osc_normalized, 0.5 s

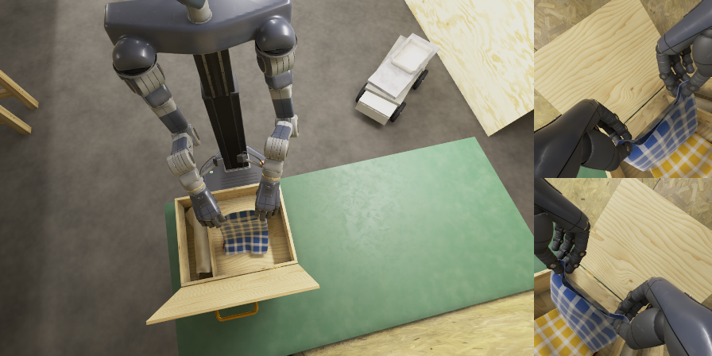R 503 -56 1100, 17 17 -97, 95 23 20, 0, tips 16 43 123, 21 57 125, 4 56 125, -12 52 121, -28 54 109. L 505 78 1101, 16 -18 -97, -94 27 -21, 0, tips 16 -43 123, 21 -57 126, 4 -56 124, -13 -52 122, -28 -54 109. Base. Camera 784 58 2060, -38 7 -92, 18 98 0

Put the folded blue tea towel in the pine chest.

[-0.215, -0.001, -0.141, -0.005, 0.033, -0.002, 1.00, 0.000, 0.000, 0.000, 0.000, 0.000, 0.000, 0.000, 0.000, 0.000, 0.000, 0.000, 0.000, 0.000, 0.000, 0.000, -0.215, 0.001, -0.143, 0.008, 0.031, 0.000, 1.00, 0.000, 0.000, 0.000, 0.000, 0.000, 0.000, 0.000, 0.000, 0.000, 0.000, 0.000, 0.000, 0.000, 0.000, 0.000, 0.000, 0.000, 0.000]
